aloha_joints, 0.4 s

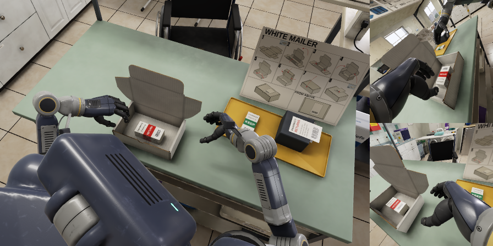R joints 47 47 -65 108 62 -67 47, 481 -30 987, -13 70 -71, 99 17 -1, 75, tips 15 1 124, 21 92 125, 4 92 125, -12 93 122, -28 94 107. L joints 78 32 -41 115 85 -100 -42, 391 258 984, 23 -29 -93, -58 73 -37, 33, tips 15 -22 124, 21 -71 125, 4 -71 125, -13 -71 122, -27 -73 109. Torso joints 549. Base. Camera 11 -109 1753, 51 17 -84, 37 -93 4
[1.364, 0.563, -0.723, 2.000, 1.489, -1.739, -0.728, 0.35, 0.015, -0.022, 0.124, 0.021, -0.071, 0.125, 0.004, -0.071, 0.125, -0.013, -0.071, 0.122, -0.027, -0.073, 0.109, 0.815, 0.823, -1.126, 1.893, 1.086, -1.166, 0.825, 0.79, 0.015, 0.001, 0.124, 0.021, 0.092, 0.125, 0.004, 0.092, 0.125, -0.012, 0.093, 0.122, -0.028, 0.094, 0.107, 0.549, 0.000, 0.000, 0.000]

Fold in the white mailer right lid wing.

[1.366, 0.560, -0.723, 2.000, 1.488, -1.740, -0.731, 0.34, 0.015, -0.022, 0.124, 0.021, -0.071, 0.125, 0.004, -0.071, 0.125, -0.013, -0.071, 0.122, -0.027, -0.073, 0.109, 0.873, 0.741, -1.085, 1.770, 1.278, -1.079, 0.624, 0.78, 0.015, 0.002, 0.124, 0.021, 0.092, 0.125, 0.004, 0.092, 0.125, -0.012, 0.093, 0.122, -0.028, 0.094, 0.108, 0.550, 0.000, 0.000, 0.000]
